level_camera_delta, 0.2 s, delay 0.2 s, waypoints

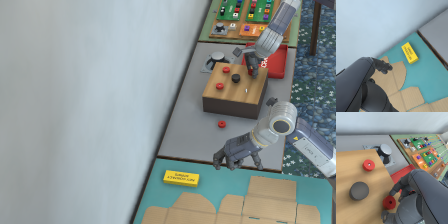R 189 1188 1486, 0 100 1, -25 -1 97, 20, tips 15 22 124, 15 72 126, 6 43 74, -9 40 66, -21 39 59. L 92 1125 982, 0 100 0, 99 0 -17, 96, tips 15 12 123, 23 -106 124, 6 -106 125, -10 -40 66, -21 -39 60. Base. Camera 1288, -7 67 74, 100 10 0

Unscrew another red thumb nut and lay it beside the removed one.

R500501499500500500491t500506500i500493499m500500500r500500500l500499499 L500500501500500500500t500500500i500500500m500500500r500500500l500500500 B500500500
